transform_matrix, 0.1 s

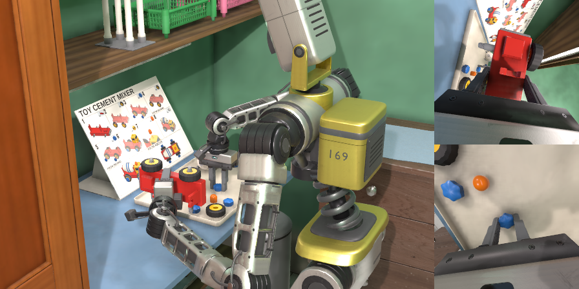R 414 -202 18, 0 0 -100, 100 5 0, 29. L 403 87 148, 50 -87 0, 0 -1 100, 70. Base. Camera -505 1361 913, 47 -79 -38, -86 -50 -1
right matrix: -0.045 0.999 -0.001 0.414 0.999 0.045 0.000 -0.202 0.000 -0.001 -1.000 0.018; gripper: 0.029
left matrix: 0.868 -0.003 0.496 0.403 0.496 -0.005 -0.868 0.087 0.005 1.000 -0.003 0.148; gripper: 0.070
base: 0.000 0.000 0.000

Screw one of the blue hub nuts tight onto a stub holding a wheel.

right matrix: -0.045 0.999 -0.001 0.414 0.999 0.045 0.000 -0.202 0.000 -0.001 -1.000 0.022; gripper: 0.000
left matrix: 0.868 -0.003 0.496 0.403 0.496 -0.003 -0.868 0.087 0.004 1.000 -0.001 0.149; gripper: 0.060
